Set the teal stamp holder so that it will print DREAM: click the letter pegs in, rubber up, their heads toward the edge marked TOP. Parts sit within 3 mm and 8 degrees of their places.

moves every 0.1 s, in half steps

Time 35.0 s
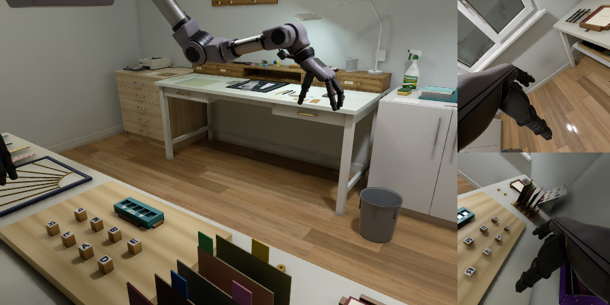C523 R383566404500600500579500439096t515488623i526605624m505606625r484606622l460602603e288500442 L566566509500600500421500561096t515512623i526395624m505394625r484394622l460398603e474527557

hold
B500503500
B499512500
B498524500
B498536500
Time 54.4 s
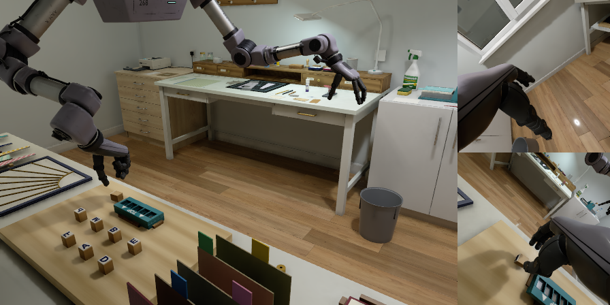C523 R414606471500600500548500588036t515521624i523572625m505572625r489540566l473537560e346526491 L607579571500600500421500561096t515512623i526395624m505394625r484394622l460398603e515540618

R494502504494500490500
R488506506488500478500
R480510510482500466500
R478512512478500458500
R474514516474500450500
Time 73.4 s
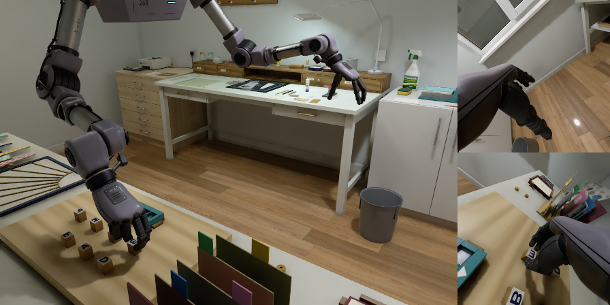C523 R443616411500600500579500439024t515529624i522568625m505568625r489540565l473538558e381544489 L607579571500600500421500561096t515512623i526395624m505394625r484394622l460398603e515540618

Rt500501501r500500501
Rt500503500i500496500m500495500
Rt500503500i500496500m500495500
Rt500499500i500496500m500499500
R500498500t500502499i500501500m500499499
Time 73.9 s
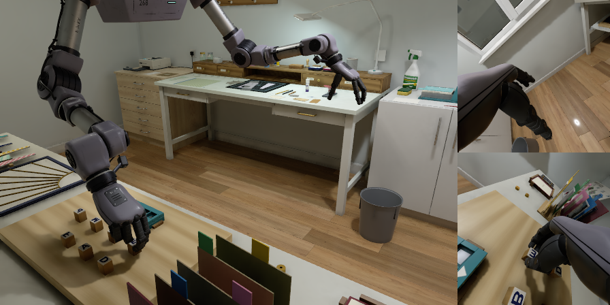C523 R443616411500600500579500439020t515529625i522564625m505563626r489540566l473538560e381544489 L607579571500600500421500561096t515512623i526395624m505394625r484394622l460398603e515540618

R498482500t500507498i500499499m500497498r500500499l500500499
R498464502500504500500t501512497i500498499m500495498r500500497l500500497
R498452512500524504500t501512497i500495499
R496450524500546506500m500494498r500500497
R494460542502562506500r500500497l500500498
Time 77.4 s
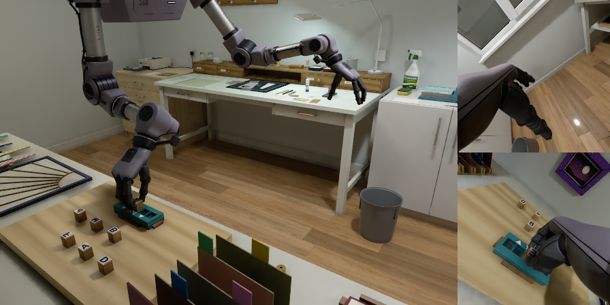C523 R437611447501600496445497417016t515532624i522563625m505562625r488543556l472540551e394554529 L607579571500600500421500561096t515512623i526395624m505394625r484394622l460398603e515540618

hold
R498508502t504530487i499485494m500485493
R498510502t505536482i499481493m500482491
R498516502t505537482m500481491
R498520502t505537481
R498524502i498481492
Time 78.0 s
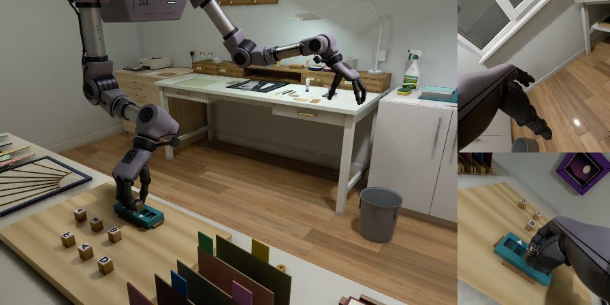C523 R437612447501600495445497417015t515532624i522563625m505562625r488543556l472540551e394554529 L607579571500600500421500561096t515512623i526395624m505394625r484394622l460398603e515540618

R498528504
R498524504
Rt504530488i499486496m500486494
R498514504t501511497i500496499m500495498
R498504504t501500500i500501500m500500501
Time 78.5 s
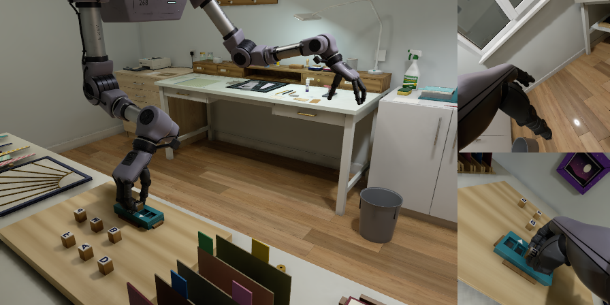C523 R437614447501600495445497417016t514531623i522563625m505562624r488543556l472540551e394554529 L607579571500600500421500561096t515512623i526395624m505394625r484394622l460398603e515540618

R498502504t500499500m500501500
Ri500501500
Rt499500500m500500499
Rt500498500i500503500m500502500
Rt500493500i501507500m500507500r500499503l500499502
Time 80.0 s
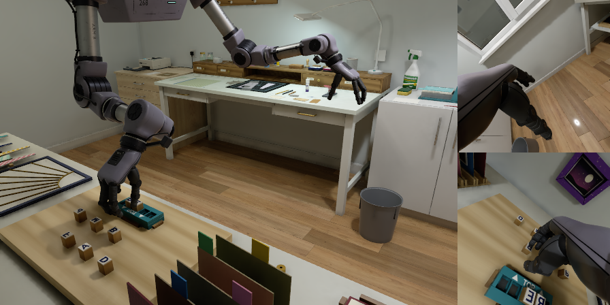C523 R434606427500600498443499418033t515523625i523571626m505571625r489540566l473538559e394553512 L607579571500600500421500561096t515512623i526395624m505394625r484394622l460398603e515540618

R491508396502504500500
R493506396500504500500
R491508402500504500500
R492510414500504500500
R492510428500502500500
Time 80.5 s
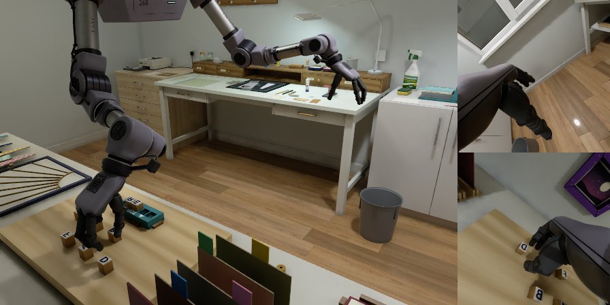C523 R432608400500600500439500420033t515523625i523571626m505571625r489540566l473538559e402546490 L607579571500600500421500561096t515512623i526395624m505394625r484394622l460398603e515540618

R496514454
R498512476500500500500
R500508492
hold
hold
hold
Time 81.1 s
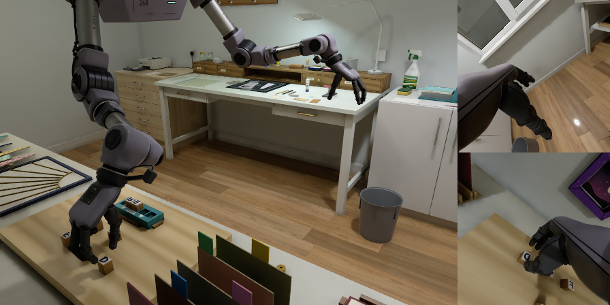C523 R432610395501600500439500421033t515523625i523571626m505571625r489540566l473538559e406543485 L607579571500600500421500561096t515512623i526395624m505394625r484394622l460398603e515540618

R500512502
R500524502t500502500i500498500m500499501
R500528500t500503499m500500501
R500522500t501507499i500496499m500498500r500500499l500500499
R500516500t500503500i500496500m500497500r500500501l500500501
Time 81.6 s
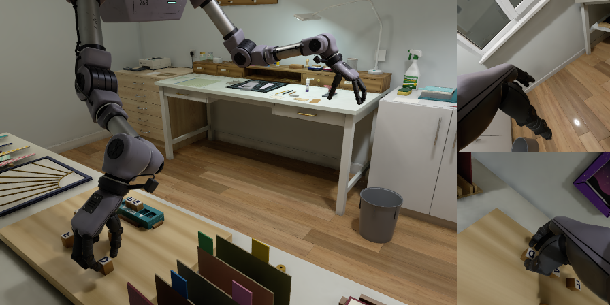C523 R432616396501600500439500420026t515528624i522568625m505570625r489540565l473538559e409543485 L607579571500600500421500561096t515512623i526395624m505394625r484394622l460398603e515540618

R500512500t500503500i499494500m500494500
Rt500503500r500500501
Rt500504500i499494500m500495500
R500500500t500499500i500499500m500494500
Rm500494500
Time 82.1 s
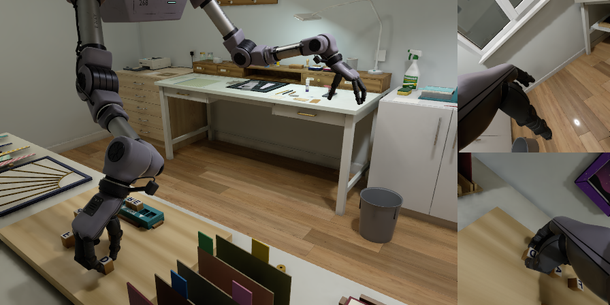C523 R432616395501600500439500420020t515528625i522563626m505563626r489540566l473538560e410543484 L607579571500600500421500561096t515512623i526395624m505394625r484394622l460398603e515540618

R500498500t500504499i500496499m500499499l500500499
R500480500t501511498i500494499m500499499r500500498l500500498
R500460504t501515496i499493498m500498498r500500497l500500497
R496444524500502498500m500496498r500500497
R492440550502502494500i499492498m500494498r500500497l500500498
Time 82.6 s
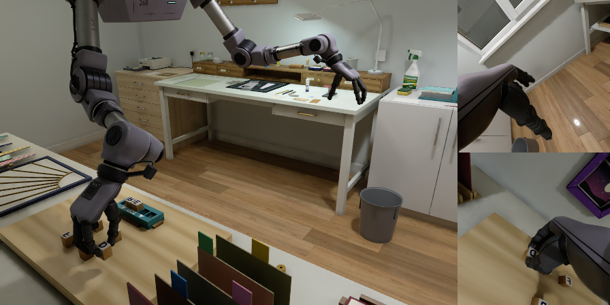C523 R432607399502600499439501421018t515531624i522563626m505564625r489540563l473538557e404544487 L607579571500600500421500561096t515512623i526395624m505394625r484394622l460398603e515540618

R488458580502502492500t501511497r500500497l500500498
R487482596502502492500i499491497r500500497l500500498
R487496608502502492500r500500497l500500498
R487500608502502492500
R485502608502502492500t502512497i499493498m500495498r500501497l500501498
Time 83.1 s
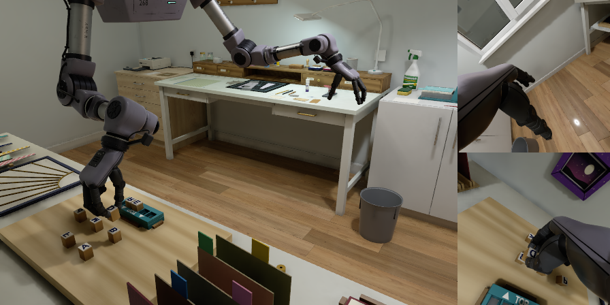C523 R428602426510600500438506422017t514530624i522562626m505563626r489540559l473538554e386551505 L607579571500600500421500561096t515512623i526395624m505394625r484394622l460398603e515540618

R487504606502502490500
R487504604502500490500
R487502600502500492500r500501499l500501498
R490504584502502494500
R494506560502502494500
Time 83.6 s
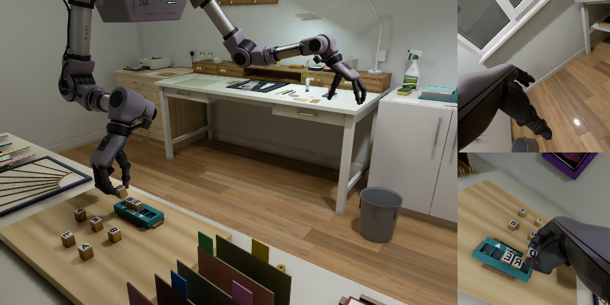C523 R425603451517599501437511423018t515530624i522562626m505563626r488542557l472540551e376551528 L607579571500600500421500561096t515512623i526395624m505394625r484394622l460398603e515540618

R496506536i499492498r500501499l500501499
R496508518
R500504506
hold
hold
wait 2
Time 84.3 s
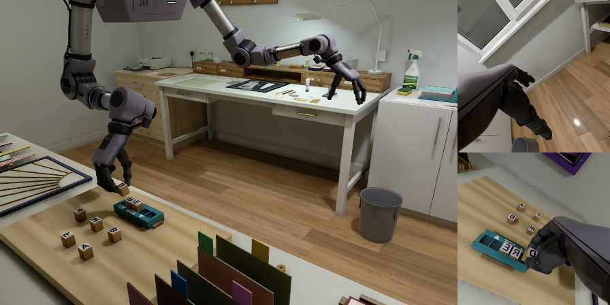C523 R425604455518598501437513423018t515530624i522562626m505563626r488542556l472540551e375551533 L607579571500600500421500561096t515512623i526395624m505394625r484394622l460398603e515540618

R500512500494500498500t502516496i499491497m500494497
R498524502488500496500t503524492i499486495m500490495r500500501l500500501
R500526504t504529489i499484494m500488494
R502520502i499483494m500487495
R502514498498500500500r500500499l500500499
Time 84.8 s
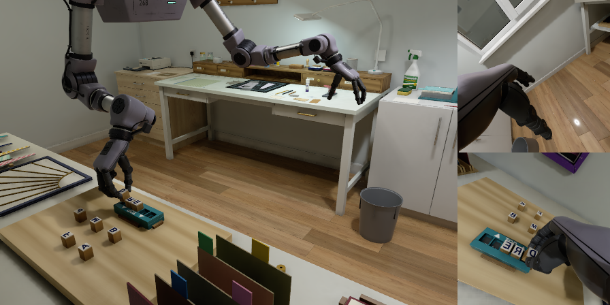C523 R425609455520598496438510422016t515531624i522561626m505562625r488543557l472540552e375551536 L607579571500600500421500561096t515512623i526395624m505394625r484394622l460398603e515540618

R498510500
R494506500
R494502498
R498504500500500508500
R506506502498500516500
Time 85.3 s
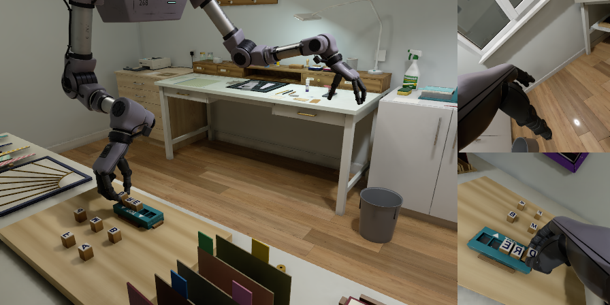C523 R424611455517598495437507422016t515530624i522561626m505562625r488542556l472540550e376551536 L607579571500600500421500561096t515512623i526395624m505394625r484394622l460398603e515540618

R510508502498500522500
R512508502498500524500
R508508502498500516500
hold
hold
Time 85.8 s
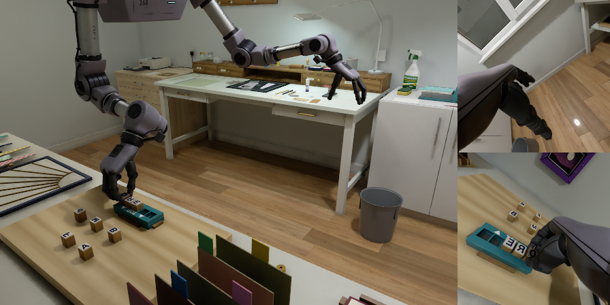C523 R426611455503600493437496422016t515530624i522561626m505562625r488542556l472540550e385553537 L607579571500600500421500561096t515512623i526395624m505394625r484394622l460398603e515540618

hold
R500508502t504533485i498481492m500486493
R500512502t505539481i498477490m500483491
R500516502t506540480m500482491
R498520502
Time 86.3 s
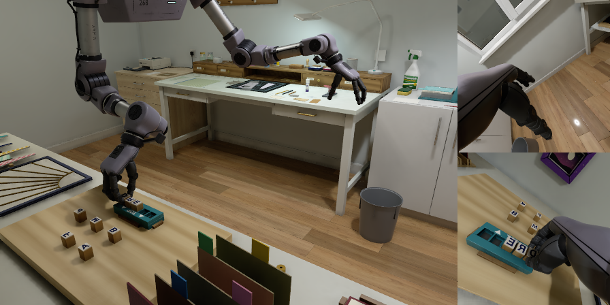C523 R426612455503600493437496422015t515531624i522561626m505561625r488542556l472540550e385553537 L607579571500600500421500561096t515512623i526395624m505394625r484394622l460398603e515540618

R498526502
R498530504
R498524502
Rt504532487i499483494m500486494
R500514504t501512497i500494498m500495498
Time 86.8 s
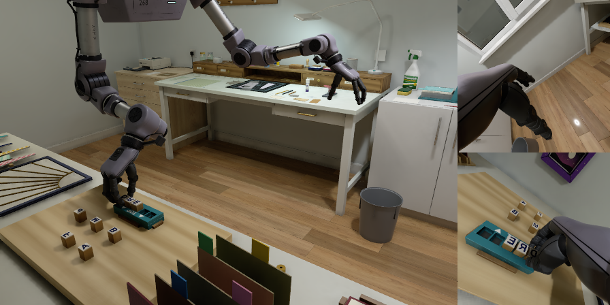C523 R426614455503600493437496422016t514530624i522560625m505561624r488542556l472540550e385553537 L607579571500600500421500561096t515512623i526395624m505394625r484394622l460398603e515540618

R500504504t501500500i500501500m500500501
R500502504m500501500
Rt500499500i500501500
Rm500501500
Rt500498500i500502500m500502500
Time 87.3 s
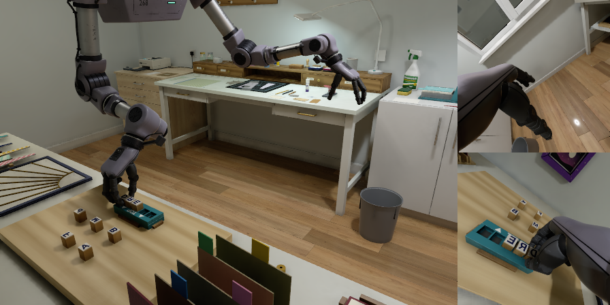C523 R426614455503600493437496422021t515528625i522563626m505564625r488542556l472540550e385553537 L607579571500600500421500561096t515512623i526395624m505394625r484394622l460398603e515540618

Rt500494500i501507500m500507500r500499503l500499502
Rt500492499i501510499m500509500r500498506l501498505
Ri501506499m500506500r500498508l501498506
Ri500502500m500502500l500498506
R500492498t500501500r500500504l500499504
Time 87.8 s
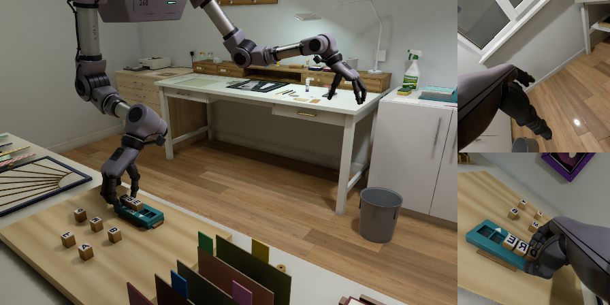C523 R426614455503600494437497422036t514520624i523571625m505572625r489540564l473538557e385553537 L607579571500600500421500561096t515512623i526395624m505394625r484394622l460398603e515540618

R500476498r500500503
R498464488500490500500l500500501
R492460466502466500500l500500501
R488466444502446502500t500501501
R484482430502432502500
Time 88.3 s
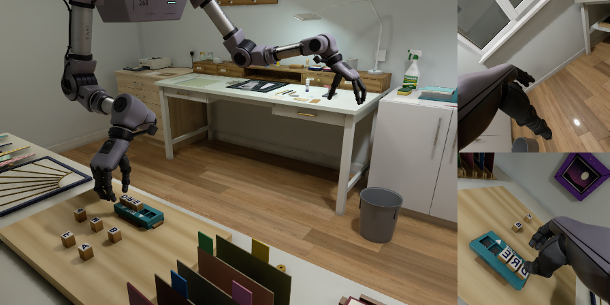C523 R424605447503600496462497408034t515522624i523571626m505571625r489540566l473537559e376551532 L607579571500600500421500561096t515512623i526395624m505394625r484394622l460398603e515540618

R486496422502426502500
R484502420502424502500
R484506420502426502500
R484508420500426502500
R484508420500426502500
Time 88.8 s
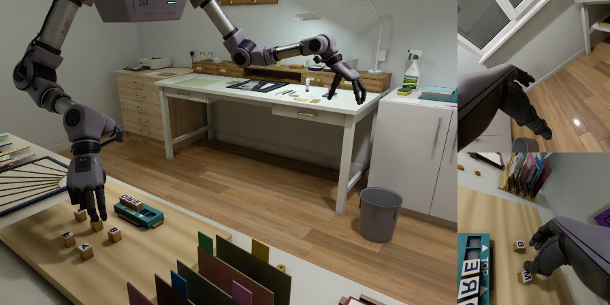C523 R420607425502600500531499405034t515523625i523571626m505571625r489540566l473537559e356540507 L607579571500600500421500561096t515512623i526395624m505394625r484394622l460398603e515540618

R484510420502426502500
R486508422500430502500
R488508436498444500500
R490510454498456500500
R494510472500470500500
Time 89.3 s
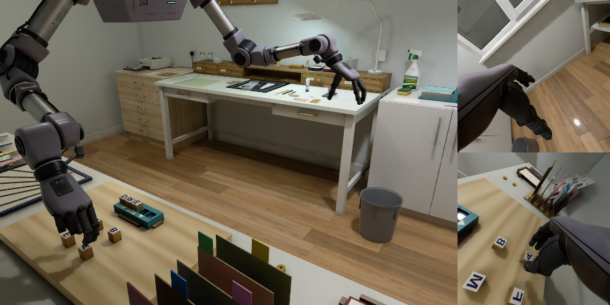C523 R417609408501600500576499435034t515523625i523571626m505571625r489540566l473537560e355530486 L607579571500600500421500561096t515512623i526395624m505394625r484394622l460398603e515540618

R498508486500482500500
R500506496
hold
hold
R500512502
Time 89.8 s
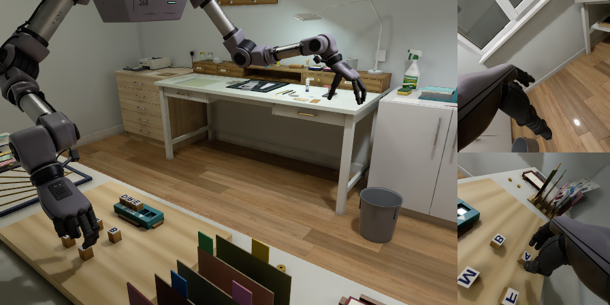C523 R417610407500600500579500439033t515523625i523571626m505571625r489540566l473537560e356530484 L607579571500600500421500561096t515512623i526395624m505394625r484394622l460398603e515540618

R498522502t500502500i500498500m500499501
R500526500t500504499m500499500
R500522500t501508498i500496499m500497499r500500498l500500499
R500516500t500503500i500497500m500497500r500499500l500501500
R500512500t500503500i500495500m500496500r500500501l500500501
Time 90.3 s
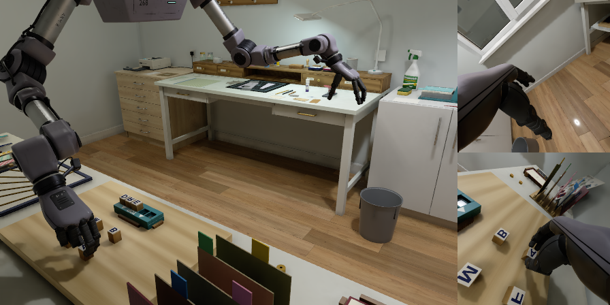C523 R417616407500600500579500439024t515528624i522567625m505568625r489540565l473538559e360533485 L607579571500600500421500561096t515512623i526395624m505394625r484394622l460398603e515540618

Rm500496501r500500501l500500501
R500502500t500503500i500495500m500495500
Rt500503500i499495500m500495500
Rt500499500i500499500m500494500
R500498500t500502499i500498499m500499499l500500499
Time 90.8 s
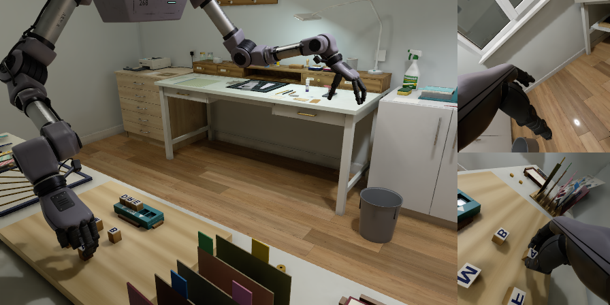C523 R417616407501600500579500439020t515528624i522563626m505562626r489540566l473538560e361533485 L607579571500600500421500561096t515512623i526395624m505394625r484394622l460398603e515540618

R500482502t501508498i500497498m500498498r500500498l500500498
R500462502500496500500t501513497i500495498m500498498r500500497l500500497
R508448512502476502500m500496498r500500497
R520444526506452502500i500494499r500500497l500500498
R534458544508436502500r500500497l500500498
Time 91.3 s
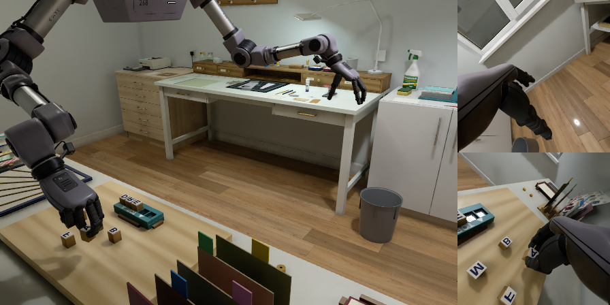C523 R420605411499600502591502459018t515530624i522563625m505563625r489540562l473538557e354526481 L607579571500600500421500561096t515512623i526395624m505394625r484394622l460398603e515540618

R542474558508428504500r500500497l500500498
R548488566508422504500r500500497l500500498
R550494566508420504500
R550498566508424506500r500501497l500501498
R552500570508424508500
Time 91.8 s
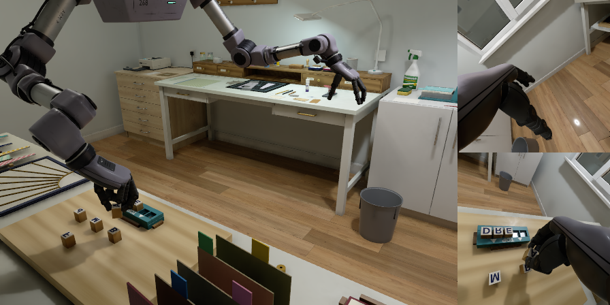C523 R432603429490599504595508530018t515530624i522563625m505563625r488541558l473538554e364530478 L607579571500600500421500561096t515512623i526395624m505394625r484394622l460398603e515540618

R550502566506426508500
R546502562504428508500r500501499l500501498
R540502554502440506500
R530504540502456506500
R518506526502470504500r500501499l500501499
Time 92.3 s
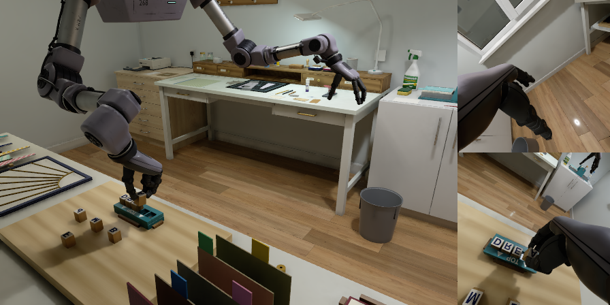C523 R441604443483599499566512574018t515530624i522563625m505563625r488542556l472539551e384542484 L607579571500600500421500561096t515512623i526395624m505394625r484394622l460398603e515540618

R512506512502482502500
R504504504
hold
hold
R500512500502500504500t502513496i499492497m500494498
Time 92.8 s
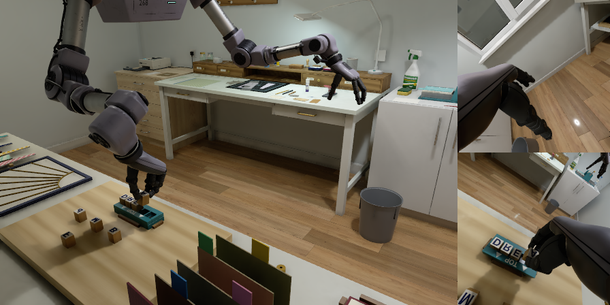C523 R442605444482598499562512578018t515530624i522563625m505563625r488543556l472540551e388543485 L607579571500600500421500561096t515512623i526395624m505394625r484394622l460398603e515540618

R500524498504500506500t503522493i499488496m500490497r500500501l500500501
R500524500502500504500t503526490i499486495m500488495
R498518500t503527489i499485495m500488495
R496514500t503527489m500487495l500500499
R500510500r500500499
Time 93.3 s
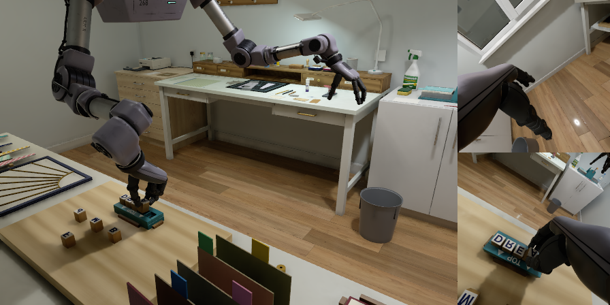C523 R442610444480598500561512578016t515531624i522562625m505563625r488543557l472540551e393544485 L607579571500600500421500561096t515512623i526395624m505394625r484394622l460398603e515540618

R506506500
R508502500
R502502500500500492500
R494504500502500484500
R488506500502500478500
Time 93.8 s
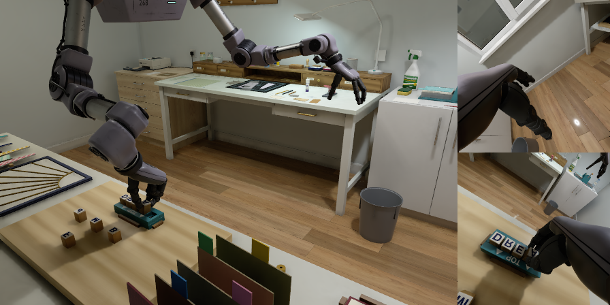C523 R442611444487599501562507578016t515531624i522562625m505563626r488543556l472540551e391543485 L607579571500600500421500561096t515512623i526395624m505394625r484394622l460398603e515540618

R488508498502502476500
R490508500502500484500
hold
hold
hold
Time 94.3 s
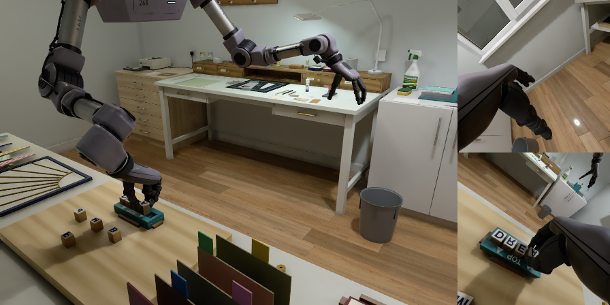C523 R441611444497600502562500578016t515532624i522563625m505563626r488543556l472540551e385542484 L607579571500600500421500561096t515512623i526395624m505394625r484394622l460398603e515540618

R498508500t505531487i498482493m500484493
R498510500t506537482i498478491m500481490
R498514502t506537481
R498520502t506538481
R498524502
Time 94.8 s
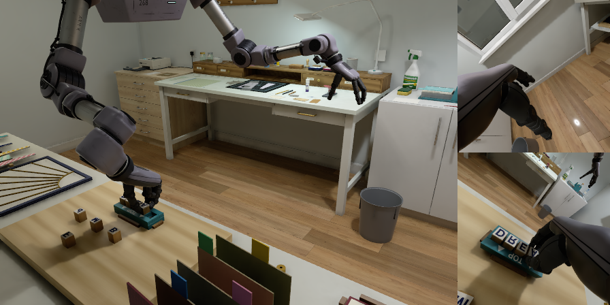C523 R441613444497600502562500578015t515532624i522562625m505562625r488543556l472540551e386542484 L607579571500600500421500561096t515512623i526395624m505394625r484394622l460398603e515540618

R498522502
R498524502
Rt503530487i499483494m500485494
R498512504t501510497i500494499m500495499
R498502504t500499500i500501500m500500501
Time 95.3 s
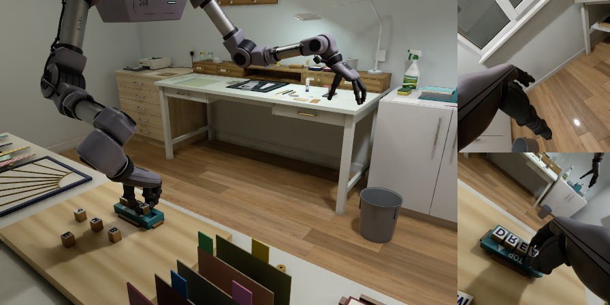C523 R441614444497600502562500578017t515531624i522563626m505562625r488543556l472540551e386542484 L607579571500600500421500561096t515512623i526395624m505394625r484394622l460398603e515540618

R498502504m500501500
Ri500501500
Rt500501500i500501500m500501500
R500500500t500498500i500503500m500503500
Rt500494500i501507500m500507500r500499503l500499502
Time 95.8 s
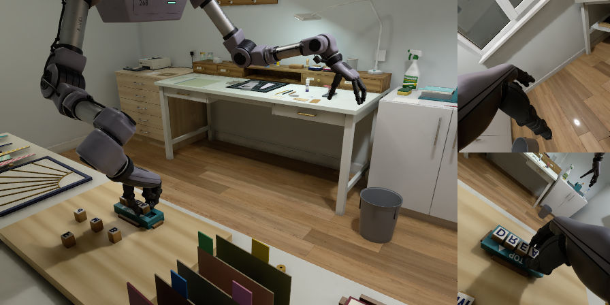C523 R441614444497600502562500578023t515528624i522566626m505566625r488543556l472540551e386542484 L607579571500600500421500561096t515512623i526395624m505394625r484394622l460398603e515540618

Rt500492500m500508500r500498506l500499504
R500500498t500495500m500504500r500497507l500499505
Rr500499506l500499505
Rr500500504l500499504
Rt500501500r500500503l500499504
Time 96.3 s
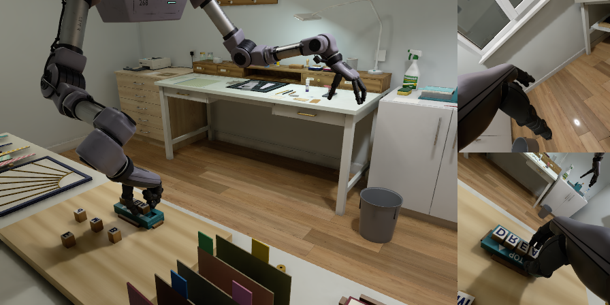C523 R441614444497600502562500578034t515522624i523571626m505571625r489540564l473538558e386542484 L607579571500600500421500561096t515512623i526395624m505394625r484394622l460398603e515540618

hold
hold
R500480500
R492462496
R464460486
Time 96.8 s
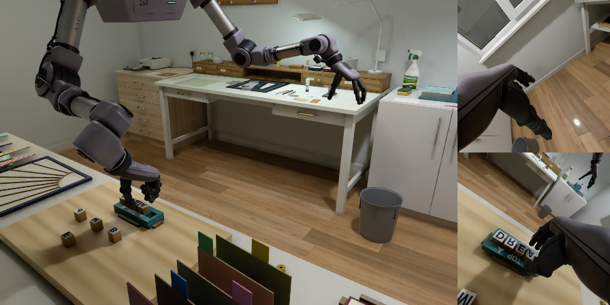C523 R440609443497600502562501578033t515523624i523571626m505571625r489540566l473538560e383541483 L607579571500600500421500561096t515512623i526395624m505394625r484394622l460398603e515540618

R434470478500500498500
R412488470498498496500
R408506467498498496500
R418514470498498496500
R436516476
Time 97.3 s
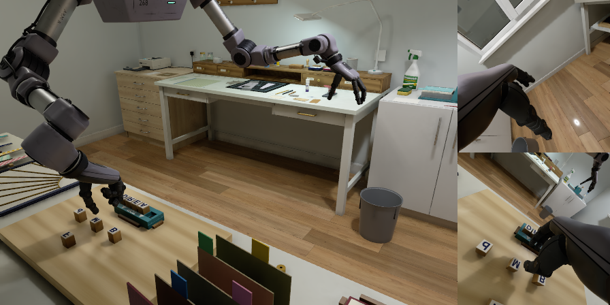C523 R418608435500600500561500579033t515523624i523571626m505571625r489540566l473538560e367531477 L607579571500600500421500561096t515512623i526395624m505394625r484394622l460398603e515540618

R458516486
R478514494
R492508498500500500500
hold
hold
hold
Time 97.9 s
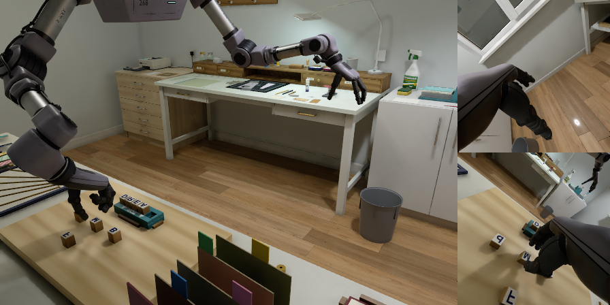C523 R413610433500600500561500579033t515523624i523571626m505571625r489540566l473538560e366530476 L607579571500600500421500561096t515512623i526395624m505394625r484394622l460398603e515540618

R500512500
R500524498i500498499m500499500
R500526500t500502500
R500522500t500506499i500496499m500498499r500500498l500500498
R500518500t500502500i500498500m500498500r500500501l500499500
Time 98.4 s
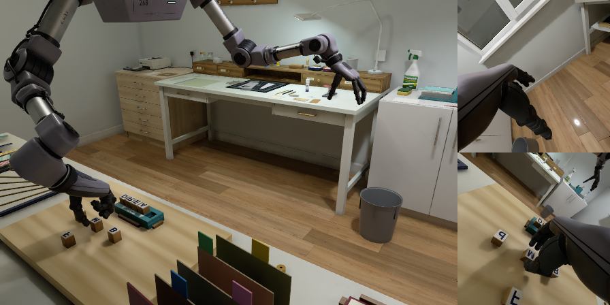C523 R413615433500600500561500579030t515525624i522569625m505570625r489540565l473538559e370532477 L607579571500600500421500561096t515512623i526395624m505394625r484394622l460398603e515540618

R500512500t500503501i500497501m500496501r500500501
Rt500502501i500498501m500497501l500500501
Rt500503500i500496500m500496500
Rt500505500i499494500m500495500
Rt500505500m500495500
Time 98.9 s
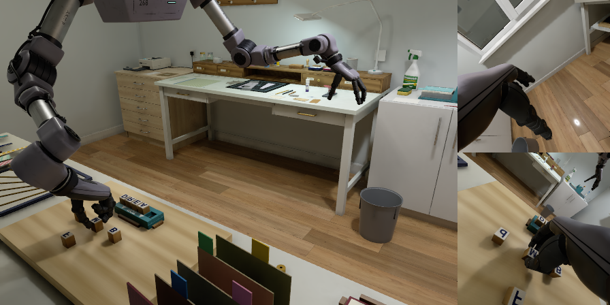C523 R413617433500600500561500579021t515529624i522564625m505565625r489540566l473538560e371533477 L607579571500600500421500561096t515512623i526395624m505394625r484394622l460398603e515540618

R500496500t500499500i500499500m500495500
R500482498t500504499i500498499m500499499r500500499
R504462500t501509497i500496498m500498498r500500498l500500498
R522446504500500504500t501514496i500495498m500497498r500500497
R546440508500500508500t501512497r500500497l500500497
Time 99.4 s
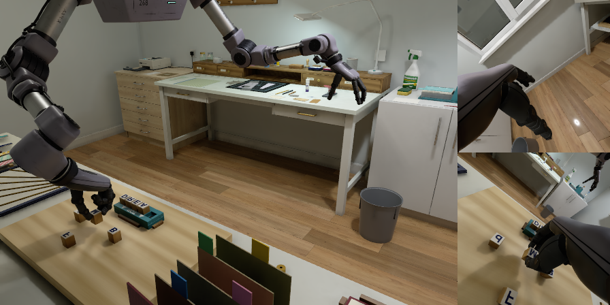C523 R415609434498600500561501579018t515530624i522563625m505563625r489540564l473538558e367530476 L607579571500600500421500561096t515512623i526395624m505394625r484394622l460398603e515540618

R574458514498500512500i499494498m500494498r500500497
R594478517498502512500r500500497l500500498
R602494521500502512500r500500497l500500498
R594500517500500512500
R580502514500500512500m500495498r500501497l500500498
